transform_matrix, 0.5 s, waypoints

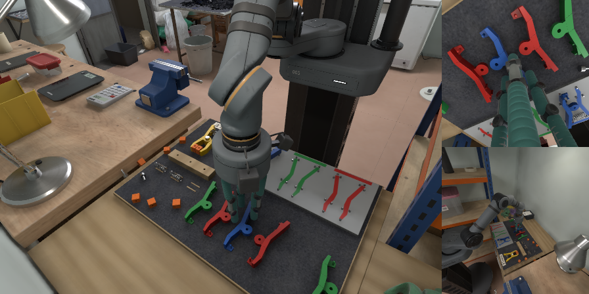R 613 71 51, -1 0 -100, 22 -98 0, 32. Base. Camera 902 261 529, -59 -48 -65, -59 81 -7
matrix: 0.976 0.218 -0.011 0.613 0.218 -0.976 -0.001 0.071 -0.011 -0.002 -1.000 0.051; gripper: 0.032
base: 0.000 0.000 0.000

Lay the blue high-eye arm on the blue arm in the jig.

matrix: 0.974 0.227 0.001 0.614 0.227 -0.974 -0.005 0.071 0.000 0.005 -1.000 0.028
